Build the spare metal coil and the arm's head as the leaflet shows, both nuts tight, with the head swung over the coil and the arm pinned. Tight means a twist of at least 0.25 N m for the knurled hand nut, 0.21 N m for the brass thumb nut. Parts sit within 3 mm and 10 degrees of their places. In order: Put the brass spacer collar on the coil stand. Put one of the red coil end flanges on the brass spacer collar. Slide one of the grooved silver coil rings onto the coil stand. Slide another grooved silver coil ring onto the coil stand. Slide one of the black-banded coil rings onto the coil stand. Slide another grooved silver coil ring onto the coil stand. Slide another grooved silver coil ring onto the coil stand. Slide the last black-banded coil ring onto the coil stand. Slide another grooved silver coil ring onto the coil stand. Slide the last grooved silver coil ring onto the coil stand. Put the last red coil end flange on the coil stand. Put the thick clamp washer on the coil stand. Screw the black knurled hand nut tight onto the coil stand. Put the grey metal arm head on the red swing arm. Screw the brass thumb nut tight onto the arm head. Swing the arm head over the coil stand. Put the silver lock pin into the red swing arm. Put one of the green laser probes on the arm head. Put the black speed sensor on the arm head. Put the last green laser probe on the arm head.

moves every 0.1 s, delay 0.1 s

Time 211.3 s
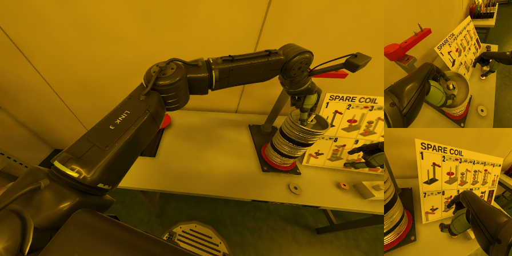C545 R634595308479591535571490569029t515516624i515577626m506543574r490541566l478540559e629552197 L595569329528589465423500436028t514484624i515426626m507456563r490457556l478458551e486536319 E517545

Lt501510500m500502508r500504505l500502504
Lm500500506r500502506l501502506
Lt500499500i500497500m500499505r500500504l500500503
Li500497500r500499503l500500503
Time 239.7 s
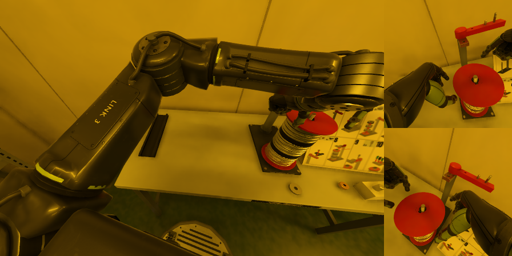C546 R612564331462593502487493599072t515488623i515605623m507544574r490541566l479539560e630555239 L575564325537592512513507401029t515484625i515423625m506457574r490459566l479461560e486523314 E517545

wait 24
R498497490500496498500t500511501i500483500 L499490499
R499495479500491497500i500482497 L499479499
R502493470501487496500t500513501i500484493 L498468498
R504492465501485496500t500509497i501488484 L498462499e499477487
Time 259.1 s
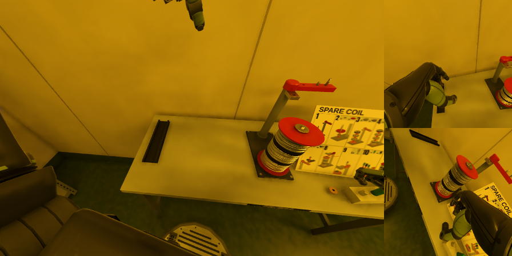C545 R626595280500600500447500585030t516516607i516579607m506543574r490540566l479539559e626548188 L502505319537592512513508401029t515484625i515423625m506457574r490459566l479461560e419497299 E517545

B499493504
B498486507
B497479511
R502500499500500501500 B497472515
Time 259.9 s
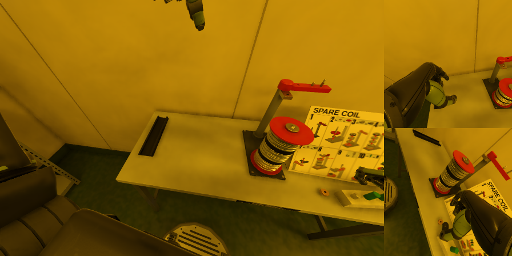C545 R626594280500600500447500585030t516516607i516579607m506543574r490540566l479539559e630548188 L502505319537592512513508401029t515484625i515423625m506457574r490459566l479461560e422497297 E517545

B495446529
B494443531
B494440533
B494439533
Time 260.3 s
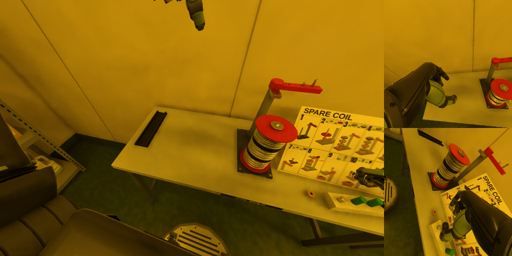C545 R626594280500600500447500585030t516516607i516579607m506543574r490540566l479539559e627548188 L502505319537592512513508401029t515484625i515423625m506457574r490459566l479461560e420497299 E517545

B494439533
B494439533
B494440532
B494443531
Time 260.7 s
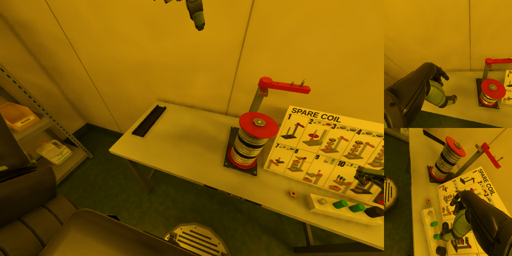C545 R626595280500600500447500585030t516516607i516579607m506543574r490540566l479539559e630548188 L502505319537592512513508401029t515484625i515423625m506457574r490459566l479461560e422497297 E517545

B494446530
B494450528
B495454525
B496459522
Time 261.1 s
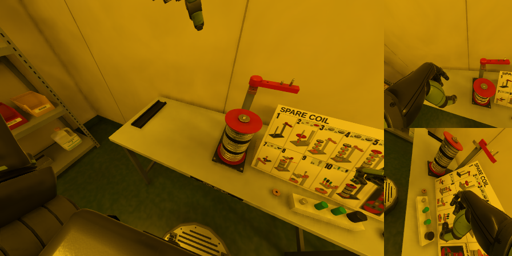C545 R625595280500600500447500585030t516516607i516579607m506543574r490540566l479539559e626548188 L501505319537592512513508401029t515484625i515423625m506457574r490459566l479461560e419497299 E517545

B496465518
B496472515
B497479512
B498485508
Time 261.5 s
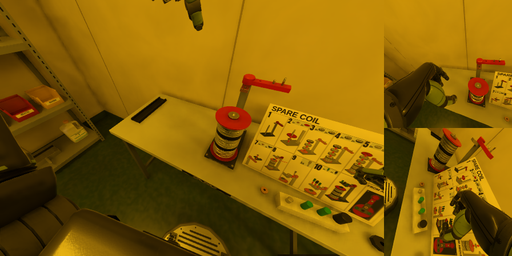C545 R625595280500600500447500585030t516516607i516579607m506543574r490540566l479539559e626548188 L501505319537592512513508401029t515484625i515423625m506457574r490459566l479461560e419497298 E517545

B499493504
hold
hold
hold
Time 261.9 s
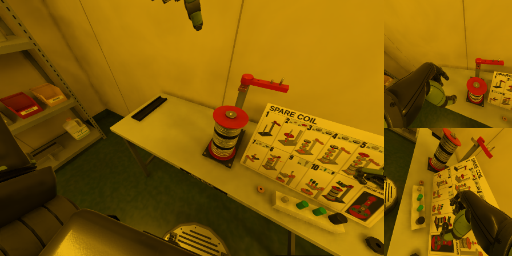C545 R625594280500600500447500585030t516516607i516579607m506543574r490540566l479539559e626548188 L501505319537592512513508401029t515484625i515423625m506457574r490459566l479461560e419497299 E517545

hold
R502501498
R506507493500501500500
R512515487500503500500
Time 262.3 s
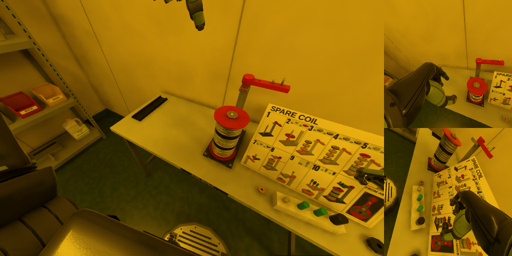C545 R626595279500600500447500585030t516516607i516579607m506543574r490540566l479539559e626548187 L502505319537592512513508401029t515484625i515423625m506457574r490459566l479461560e420497299 E517545

R519523481500504500500
R524529475500504500500
R526532473500505500500
R526533474500505499500
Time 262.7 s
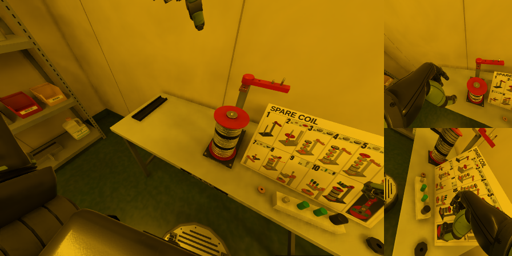C545 R636607270499600500452500588030t516516607i516579607m506543574r490540566l479539559e623545181 L502505319537592512513508401029t515484625i515423625m506457574r490459566l479461560e420497299 E517545

R525534475500505499500
R523536477500505500500 L498500501
R518538481500505500500
R512538487500504499500
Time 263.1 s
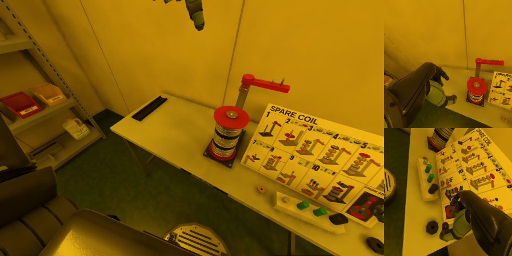C545 R646623259499600500459500591030t516516607i516579607m506543574r490540566l479539559e623546181 L502505319537592512513508401029t515484625i515423625m506457574r490459566l479461560e419497299 E517545

R506530494
R502520499
R499510500
hold
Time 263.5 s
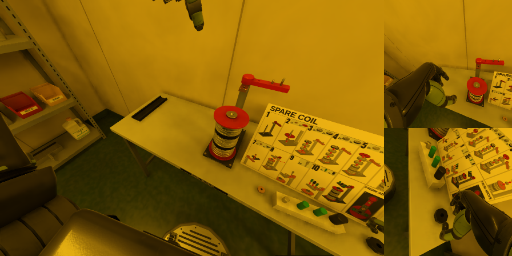C545 R649635256500600500462500592030t516516607i516579607m506543574r490540566l479539559e624548183 L502505319537592512513508401029t515484625i515423625m506457574r490459566l479461560e419497299 E517545

R499499500
hold
hold
R500505500
R500512499
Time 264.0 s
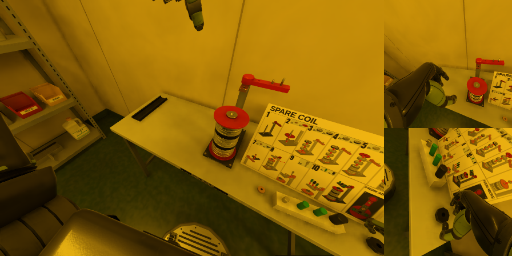C545 R649636256500600500462500592030t516516607i516579607m506543574r490540566l479539559e624549184 L502505319537592512513508401029t515484625i515423625m506457574r490459566l479461560e419497299 E517545

R500513499
R499511500
R499505500
hold
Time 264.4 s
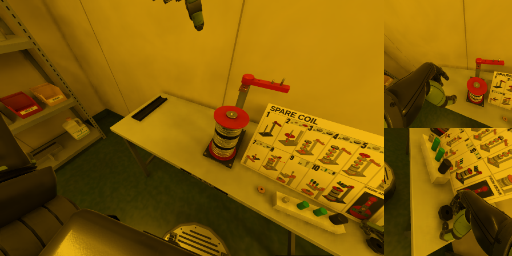C545 R649641256500600500462500592030t516516607i516579607m506543574r490540566l479539559e625550186 L502505319537592512513508401029t515484625i515423625m506457574r490459566l479461560e419497299 E517545

R499499500
hold
Rt501503499i501494500
Rt501504499
hold
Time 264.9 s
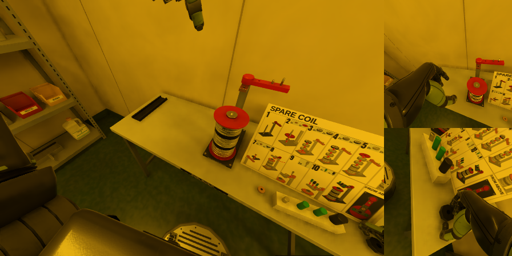C545 R649642256500600500462500592026t516518607i516575607m506543574r490540566l479539559e625550186 L502505319537592512513508401029t515484625i515423625m506457574r490459566l479461560e419497299 E517545

Rt500505500i500495501
Ri500495500
Rt500500499i500499500
Rt500502499i500497498m500500499r500500499l500500499
R500499500t501506498i501494497m500500497r500500497l500500497
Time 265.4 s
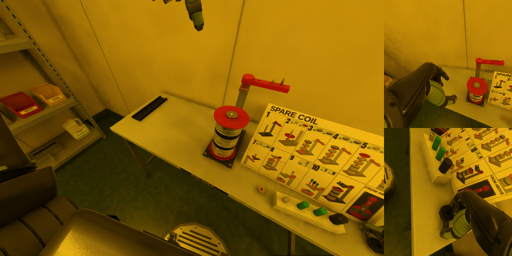C545 R649642256500600500462500592023t516519606i517572608m506543574r490540566l479539559e625550186 L502505319537592512513508401029t515484625i515423625m506457574r490459566l479461560e419497299 E517545

Rt500507498i501493497l501500497
Rt500507499i501492498m500500497r500500497
Rt500508498m500500497r500500497l501501498
Rt501508498m500500497l500500498
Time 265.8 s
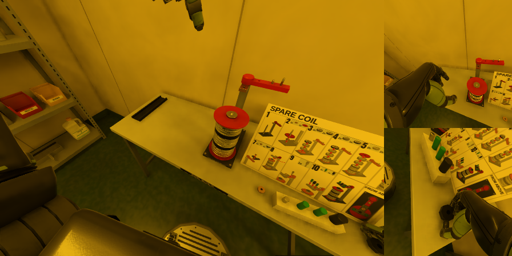C545 R649642256500600500462500592022t516521607i517572607m506543570r491540562l480539556e625550186 L502505319537592512513508401029t515484625i515423625m506457574r490459566l479461560e419497299 E517545

Rm500500497r500500497l500500498
Rm500500497r499500497l500500498
hold
R499497501m500500497r500501497l500501498
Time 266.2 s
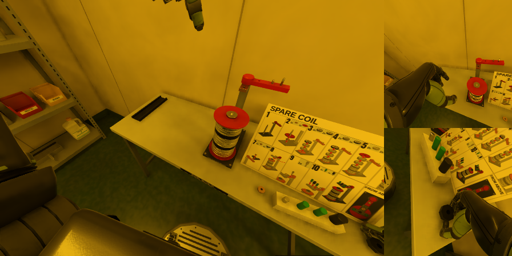C545 R649642256500600500462500592022t517521606i517572608m506543566r490540559l479540553e625550186 L502505319537592512513508401029t515484625i515423625m506457574r490459566l479461560e419497299 E517545

R497486502
R495473505
R488463514500499500500m500501498r499501499l500501499
R480460524500497500500
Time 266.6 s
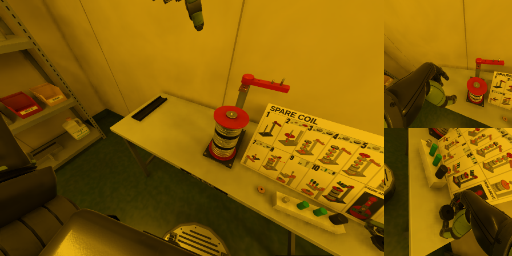C545 R647631259500600500461500592022t517521607i517572608m506544564r490541557l479541552e624547183 L502505319537592512513508401029t515484625i515423625m506457574r490459566l479461560e419497299 E517545

R475462530500497500500
R473465533500497500500m500501500r500502499l500501499
R471468534500497501500
R470469535500497501500
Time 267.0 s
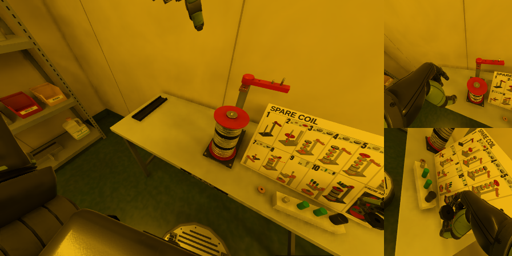C545 R635616273500600500457500590023t517521607i517572608m506545563r490543556l478542551e625547184 L502505319537592512513508401029t515484625i515423625m506457574r490459566l479461560e419497299 E517545

R469470535500497500500
R468472535500497500500
R467473535500497501500
R467473535500497501500
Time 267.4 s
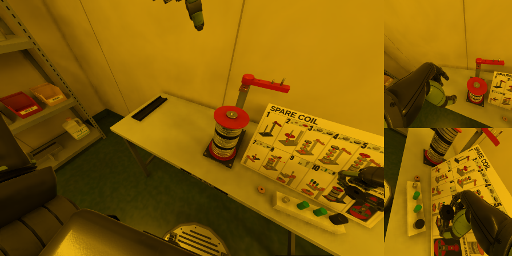C545 R622604288500600500453500588023t517521607i517572608m506545563r490543556l478542550e629551194 L502505319537592512513508401029t515484625i515423625m506457574r490459566l479461560e419497299 E517545

R467474535500497500500
R466475535500497500500
R465476535501497500500e507508543
R465477535501497500500e503506546
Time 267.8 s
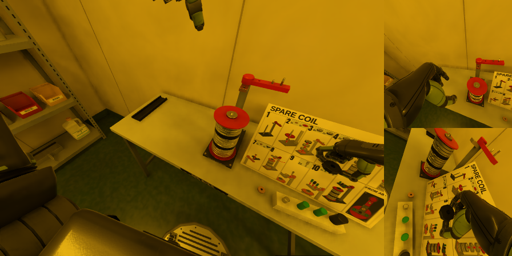C545 R607593304500600500449500586023t517521607i517572608m506545563r490543556l478542550e632556211 L502505319537592512513508401029t515484625i515423625m506457574r490459566l479461560e419497299 E517545

R464477535500497500500e501505548
R463479534500497500500
R462479534500497499500
R461480533500497500500
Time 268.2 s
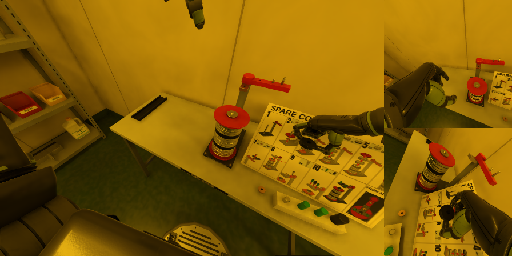C546 R591583319500600500445500584023t517521607i517572608m506545563r490543556l478542550e631557233 L502504319537592512513508401029t515484625i515423625m506457574r490459566l479461560e420496298 E517545

R461481533501497500500
R460482533501497500500
R459484532501497500500
R457486530501497500500e477491544
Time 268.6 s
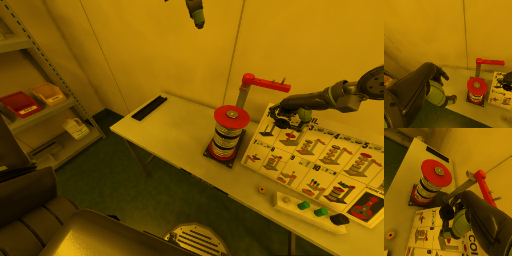C546 R576577332500600500442500581023t517521607i517572608m506545563r490543556l478542550e626556250 L502504319537592512513508401029t515484625i515423625m506457574r490459566l479461560e420496298 E517545

R456489529500497500500e475490542
R455491528501497500500e472490539
R455494526501497500500e470491536
R457496523501497500500
